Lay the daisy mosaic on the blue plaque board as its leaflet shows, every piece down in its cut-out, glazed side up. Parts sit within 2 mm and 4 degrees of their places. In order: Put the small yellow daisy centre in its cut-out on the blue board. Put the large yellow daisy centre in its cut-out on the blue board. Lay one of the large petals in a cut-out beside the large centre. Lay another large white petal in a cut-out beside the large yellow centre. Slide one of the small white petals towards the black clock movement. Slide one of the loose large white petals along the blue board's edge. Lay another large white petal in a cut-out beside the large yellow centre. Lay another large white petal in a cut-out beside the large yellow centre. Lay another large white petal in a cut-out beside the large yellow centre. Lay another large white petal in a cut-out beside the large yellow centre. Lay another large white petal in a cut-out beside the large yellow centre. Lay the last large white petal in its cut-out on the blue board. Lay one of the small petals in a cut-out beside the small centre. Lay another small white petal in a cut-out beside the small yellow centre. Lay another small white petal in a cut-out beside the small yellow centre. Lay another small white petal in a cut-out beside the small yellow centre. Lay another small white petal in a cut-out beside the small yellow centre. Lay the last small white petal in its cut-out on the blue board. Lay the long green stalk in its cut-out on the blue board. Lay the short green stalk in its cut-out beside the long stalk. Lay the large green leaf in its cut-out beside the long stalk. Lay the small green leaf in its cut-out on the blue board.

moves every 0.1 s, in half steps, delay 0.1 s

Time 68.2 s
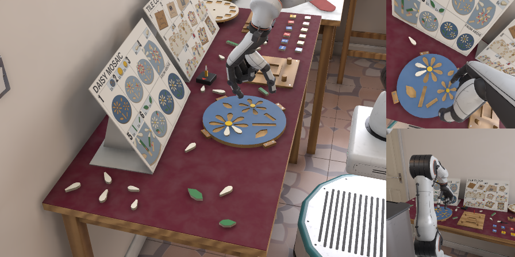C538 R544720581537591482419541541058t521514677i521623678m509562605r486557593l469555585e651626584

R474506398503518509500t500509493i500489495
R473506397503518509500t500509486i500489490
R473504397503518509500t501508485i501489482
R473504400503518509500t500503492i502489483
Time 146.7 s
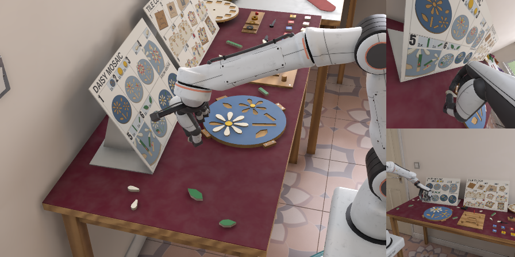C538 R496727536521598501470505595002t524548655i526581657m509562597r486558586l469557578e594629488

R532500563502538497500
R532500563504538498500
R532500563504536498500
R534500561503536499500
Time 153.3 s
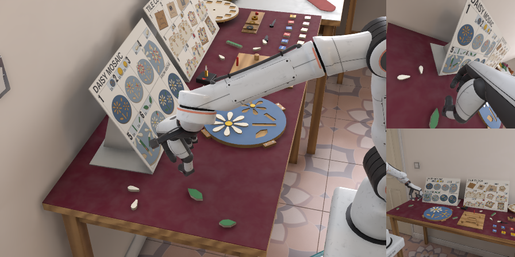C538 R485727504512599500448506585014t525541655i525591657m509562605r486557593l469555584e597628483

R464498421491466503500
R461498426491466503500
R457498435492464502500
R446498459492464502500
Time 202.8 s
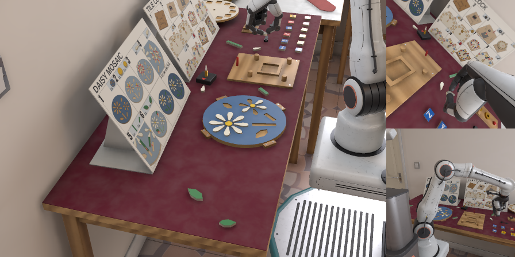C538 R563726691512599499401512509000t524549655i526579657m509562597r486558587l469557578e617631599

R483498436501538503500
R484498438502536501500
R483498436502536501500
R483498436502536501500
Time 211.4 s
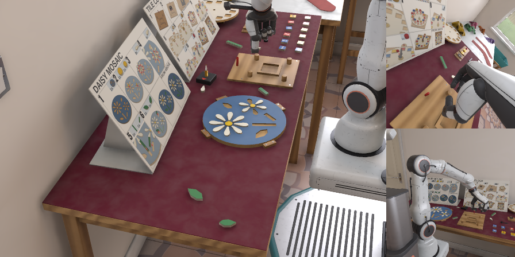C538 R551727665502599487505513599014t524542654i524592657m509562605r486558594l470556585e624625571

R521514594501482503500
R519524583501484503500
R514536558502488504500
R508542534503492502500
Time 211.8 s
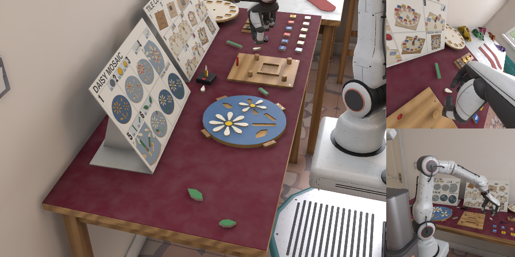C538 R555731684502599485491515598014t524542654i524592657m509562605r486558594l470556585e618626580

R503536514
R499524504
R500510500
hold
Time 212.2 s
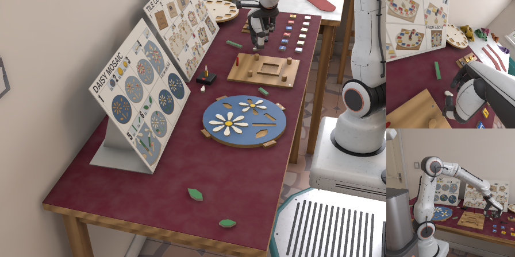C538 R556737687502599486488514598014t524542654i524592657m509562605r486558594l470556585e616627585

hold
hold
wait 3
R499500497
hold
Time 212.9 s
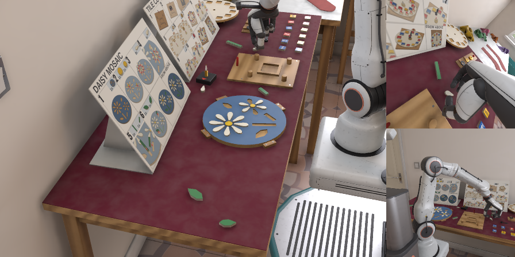C538 R556738687502599487489514598014t524542654i524592657m509562605r486558594l470556585e616627585

hold
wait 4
R500504500t501505500i501494499
R500512500
R501514498
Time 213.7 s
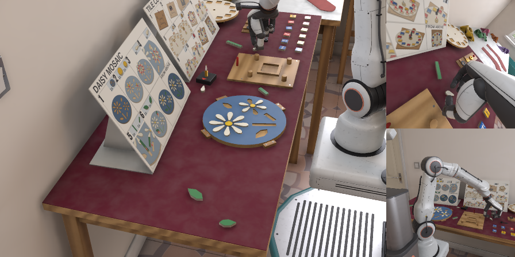C538 R556739687502599487489514598010t524544654i525589657m509562605r486558594l470556585e616627585

R501510498t500502500i501495500
hold
Rt499501500i500495500
Rt500503500i500495500
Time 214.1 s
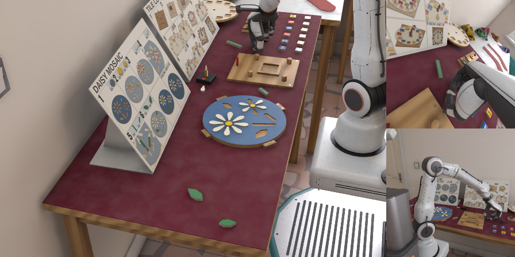C538 R556741687502599486489514598004t525547654i526584656m509562605r486558594l470556585e615628586

Rt500503500i500495500
Rt500504500i500495500
Rt500504500i501495500
Rt500500499i500499499r500500499l500500499
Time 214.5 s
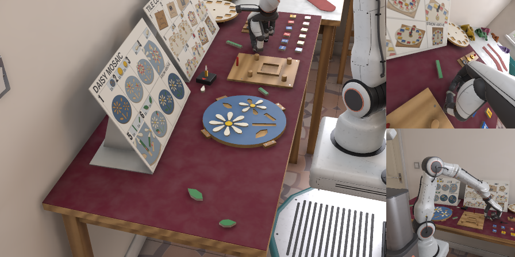C538 R556740687502599487489514598000t524550655i526579657m509562605r486558594l470556585e615628586

R501498498t500501498i500498498m500500497r500500496l500500497
R501486498m500500495l500500496
R499470497499502502500t501504499i501497499r500500496
R499452487500506500500m500500496r500500496l500501497
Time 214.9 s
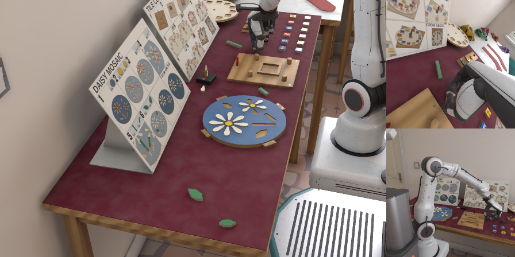C538 R556738687502599487489514598000t524549654i526579656m509562601r486557591l470556582e615627585

R498442474500514500500
R494448455502524501500i500497499m500500497r499501497l501501498
R491468441501532498500
R490486433501534498500
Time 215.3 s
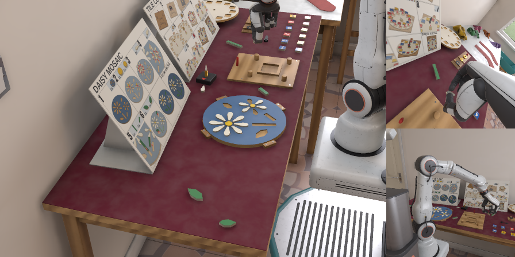C538 R554728678499599488506512599000t525549655i526579657m509562597r486558587l470557579e620626577

R490496433501536498500
R491500434499536497500
R490500433499534497500
R490500433498534499500
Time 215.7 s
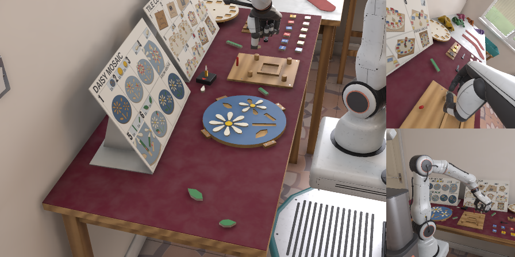C538 R552727666496599490529510595000t525549655i526579657m509562597r486558587l470557578e622626573

R490502433498536499500
R491502434499536497500
R491502434499536497500
R490500433498536499500
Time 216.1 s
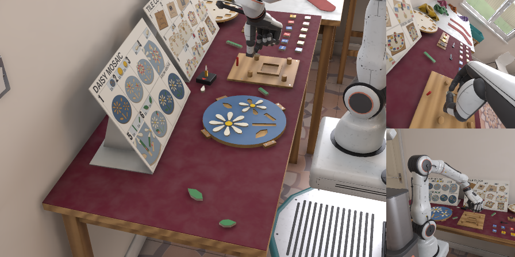C538 R551727651494600493553509584000t525549655i526579657m509562597r486558587l470557578e622625572

R489500434497534498500
R489502434498534496500
R490502433498536496500
R490502433497536498500
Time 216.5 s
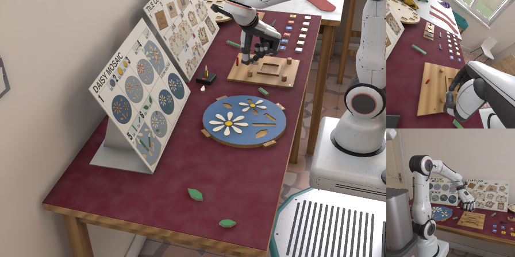C538 R548727637494600496574507567000t525549655i526579657m509562597r486558587l470557578e619626572

R490500433497536498500
R490502433497536498500
R489500434498536499500
R490502436498536499500
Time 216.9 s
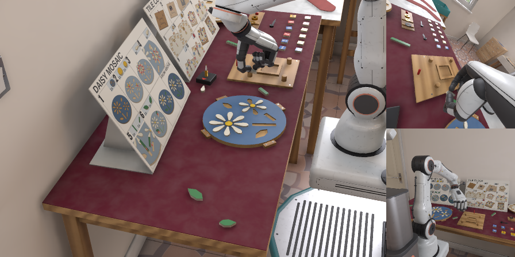C538 R546727623494600498589506545000t525549655i526579657m509562597r486558587l470557578e615626573

R491500434497536498500
R490502433497536498500
R490502436497534498500
R491508438497534498500
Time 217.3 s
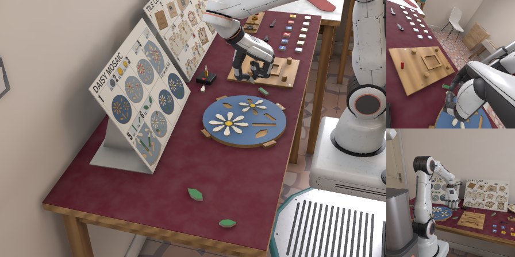C538 R544727609495600500598505520000t525549655i526579657m509562597r486558587l470557578e610627573

R493514442497532498500
R494524455498524499500
R495530468497518501500
R498530482497510501500
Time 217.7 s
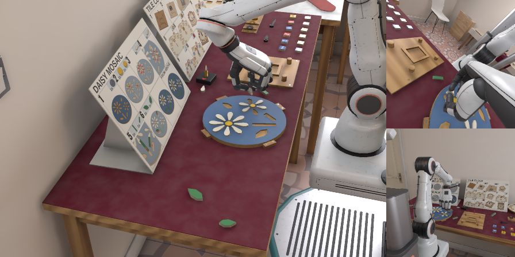C538 R542731598497600501600503499000t525549655i526579657m509562597r486558587l470557578e606628573

R502524494497504501500
R503512499
hold
hold
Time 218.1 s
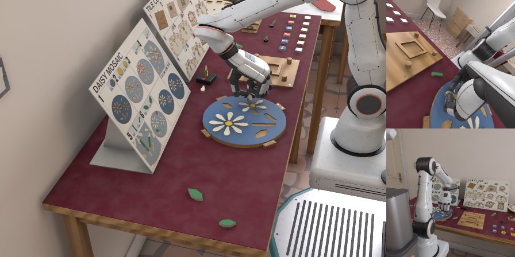C538 R542735596497600500600503496000t525549655i526579657m509562597r486558587l470557578e603628574

hold
hold
hold
hold
R502500501
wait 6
R501504498509498497500
R501508498516496494500
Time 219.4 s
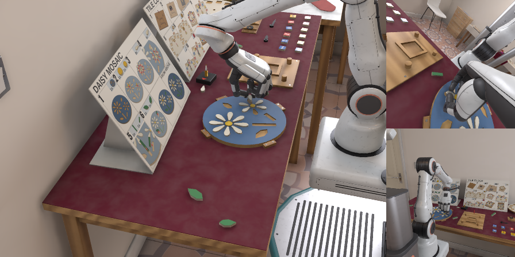C538 R542735596496600499600504496000t525549655i526579657m509562597r486558587l470557578e603628574

R501508498512496496500
R503506499
R503504499
R500502500
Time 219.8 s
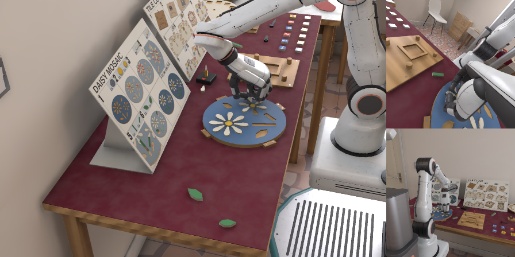C538 R542737597499600507600501498000t525549655i526579657m509562597r486558587l470557578e602629573

R500502500497500501500
R500502500494500501500
R500502500492500502500
R501502503490500501500
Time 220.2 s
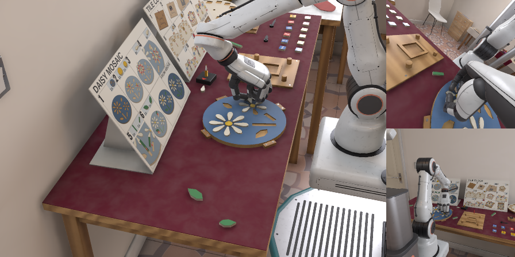C538 R542738596499600506600501498000t525549655i526579657m509562597r486558587l470557578e601629573

hold
R502500501497500501500
hold
hold
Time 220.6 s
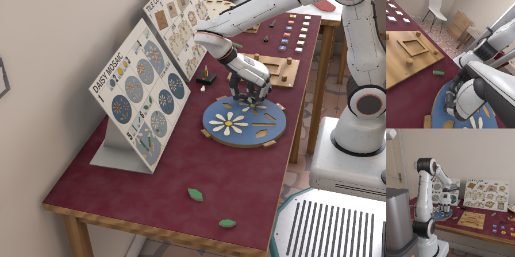C538 R542738596499600501600501498000t525549655i526579657m509562597r486558587l470557578e601629574

hold
R502498501500498500500t500502499i500499499
Rt499500500i500499500l500500501
Rt500499500i500501500l500500501
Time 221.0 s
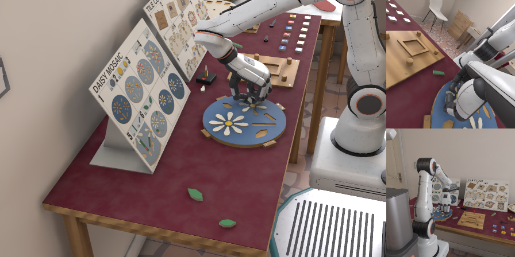C538 R542738596498600500600502499000t525549655i526579657m509562597r486558587l470557578e601629574

R502496501500502500500t500498500i500502500l501500500
R502488501t501497500i500503500l501500500
R500478500t500495500i499508500m500500503r500499502l501499501
R500472500t500492500i499511500m500499504r500500503l500499503
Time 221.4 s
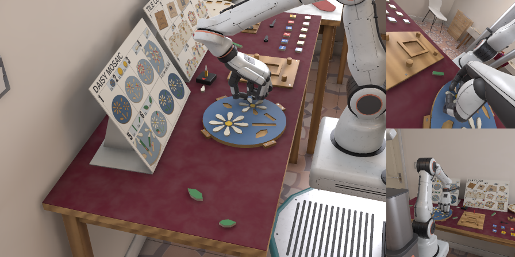C538 R542736596498600500600502498003t525547655i526581657m509562597r485558586l470557579e602629574

R495472504500502500500t500495500m500499505r500500503l501498504
R473476518501506503500t500498500m500500503r500500503
R448482530499512504500m500501504r500500503l501500502
R429490541499518504500r500500503l500500502
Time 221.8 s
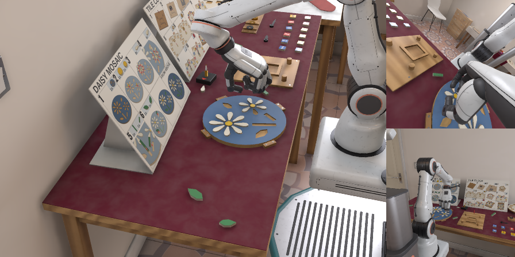C538 R538731599497600501600503495014t525541655i525592657m509561602r486558591l470555583e602629574

R417496548502520508500
R412500552502520511500r500499502
R415502551502520511500
R420508547501518510500
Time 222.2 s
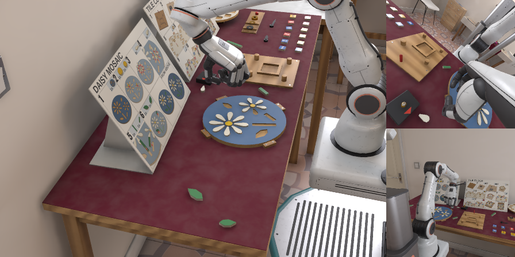C538 R519730609493600502598507480014t525542655i525592657m509562605r486557593l469555585e588635580

R429514541501516510500
R446524534503512509500
R464530521504510508500
R481526511
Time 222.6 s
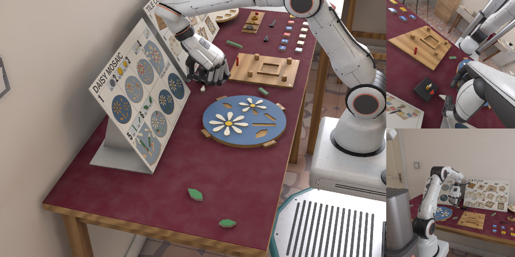C538 R505734617489599503594511469014t525542655i525592657m509562605r486557594l469555585e575643587

R494520506
hold
R503502499
hold
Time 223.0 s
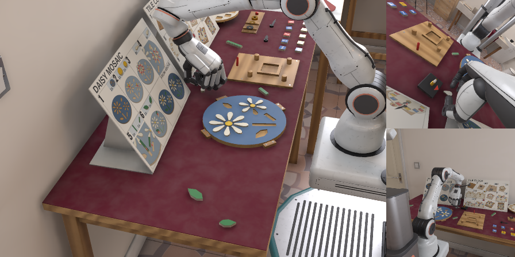C538 R503738618488599504594513468014t525542655i525592657m509562605r486557594l469555585e573645588

hold
hold
R503506499t500505500i500494500
R502512501
R502512501i500494500
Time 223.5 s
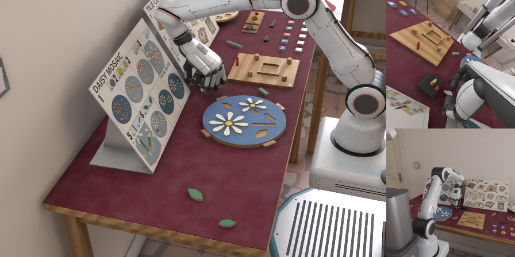C538 R503739618487599505594514468010t525544655i525589657m509562605r486557594l469555585e573645588

R500508500t500503500i501494500
Ri501494500
R503500499t500503499i501494499
Rt500503499i501494499
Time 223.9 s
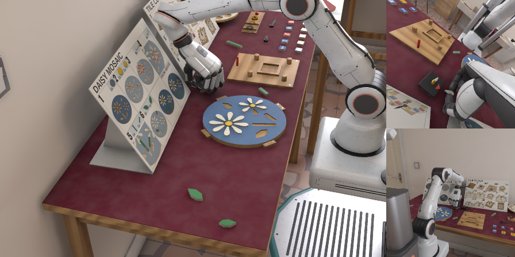C538 R503741618487599504594514468002t525548655i526582657m509562605r486557594l469555585e573646588

Rt500504500i501494500
Rt500499500i500499500
R502496501t500502498i500498498m500500498r500501498l501501498
R503486499t500502498m500500496r500500496l501501497
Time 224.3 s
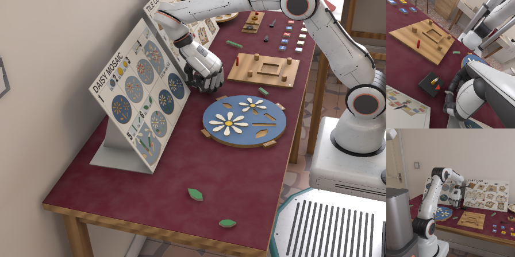C538 R503741618487599504594514468000t525549655i526579658m509562605r486557594l469555585e573646588

R505472496t500505499i500497499m500500495r500500496l501501496
R517456485498496499500t500504499m500500495r500500496l500500496
R535448470499490497500r500501497l500501497
R555460450499484494500i501496498m500500497r500501497
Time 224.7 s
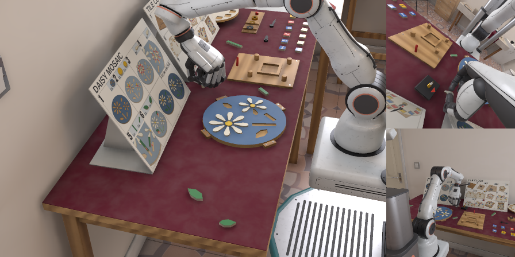C538 R506734616487599504595513470000t524549655i526579658m509562599r486557589l470556580e575643587

R571476434497480493500
R578490430498478492500
R580494428498478492500
R580498428499478490500
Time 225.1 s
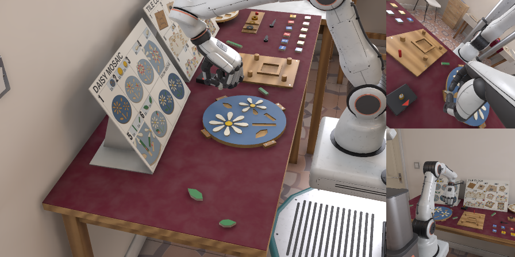C538 R521729602490600501598510485000t524549655i526579658m509562597r486558587l469557579e588634579

R580500428499478490500
R576504430499478490500
R571508437498480492500
R557516451498486492500
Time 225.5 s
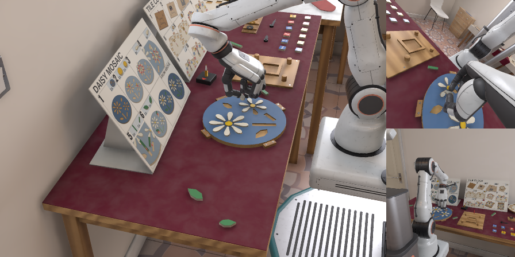C538 R537730587495600501600505501000t524549655i526579658m509562597r486558587l469557579e602629572

R542522463497490493500
R524524478497494493500
R511520491
R504512498498500499500
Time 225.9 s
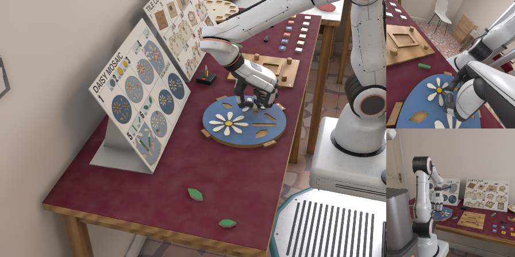C538 R545734580498600500600502508000t524549655i526579658m509562597r486558587l469557579e608627570

hold
hold
hold
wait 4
R502502501509500497500
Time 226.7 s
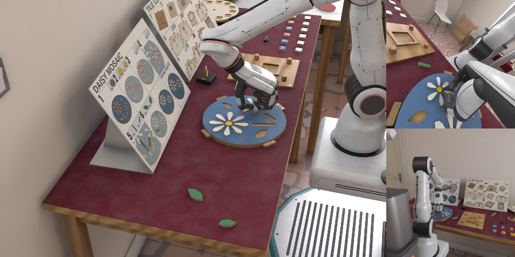C538 R545735580498600499600502508000t524549655i526579658m509562597r486558587l469557579e607627570

R502506501519502493500
R500508500515502496500
R502506501
R503504502
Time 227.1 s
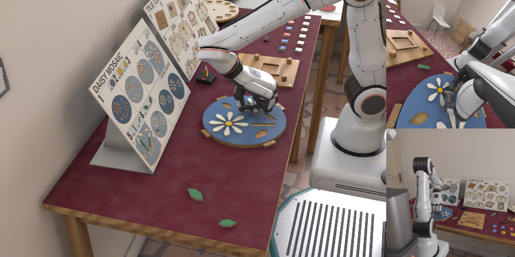C538 R545737580501600508600498507000t524549655i526579658m509562597r486558587l469557579e604628569

R502504501
R500502500497500501500
R500500500493500500500
R499502502491500499500
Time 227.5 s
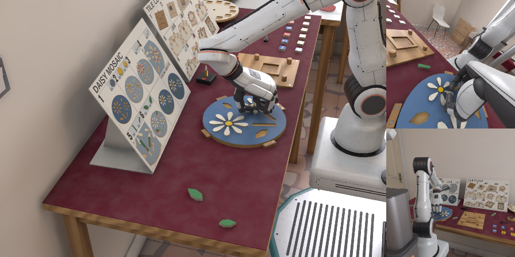C538 R545738580501600508600498507000t524549655i526579658m509562597r486558587l469557579e604628569

R501504503491500499500
hold
R502500501497500501500
hold
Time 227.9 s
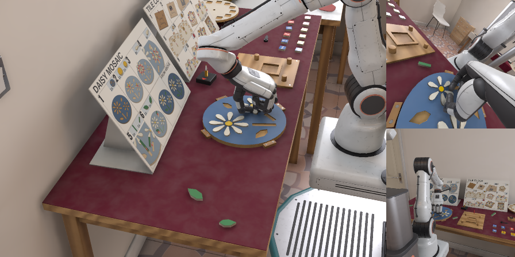C538 R545738580502600502600498507000t524549655i526579658m509562597r486558587l469557579e603628569

R502498501
hold
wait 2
R502500501500498500500t500502499i500498499
Rt500501500i500499500
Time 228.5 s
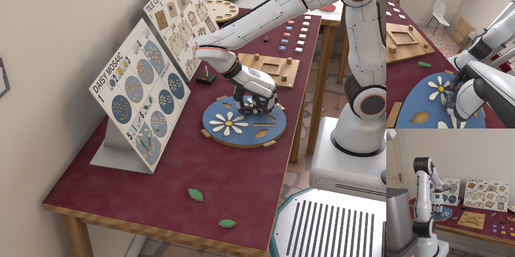C538 R545738580502600502600498507000t524549655i526579658m509562597r486558587l469557579e603628570

R502498501t500499500i500501500
R502496501t500498500i500502500
R502486501t500497500i500503500
R502478501500502500500t500495500i499508500m500500502r500500502l500499502
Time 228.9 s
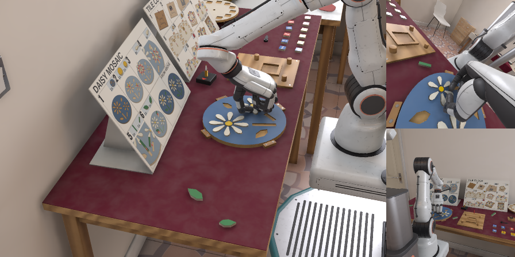C538 R545738580502600502600498508001t524548655i526580657m509562597r486558587l469557579e603628569

R500472500t500493499i499510499m500499504r500500503l500499503
R499470504500500500500t500496499m499500506r500499504l501498504
R499462526499496502500t500499500m499500506r500500503l501499503
R498460549496492502500i499501500r500500503l501500502
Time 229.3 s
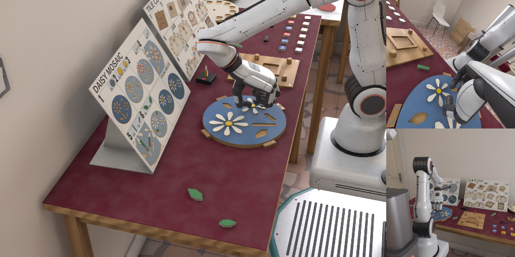C538 R545732581502600502600498507012t524542654i525589657m509561601r486557590l469556581e606628570

R497468575494486501500r500500503l500500502
R495482593496482502500t500501500m500500501
R494492602496482502500m500500501
R493498604496482502500i500499500
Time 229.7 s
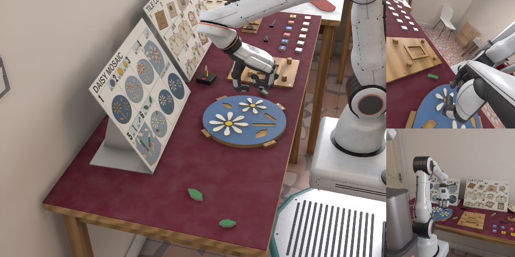C538 R544726595500600498599501517012t524543655i524591657m509562604r486557593l470555584e609627572

R493500606496482502500
R495500605496482502500
R495500605496480502500
R495500605496480502500
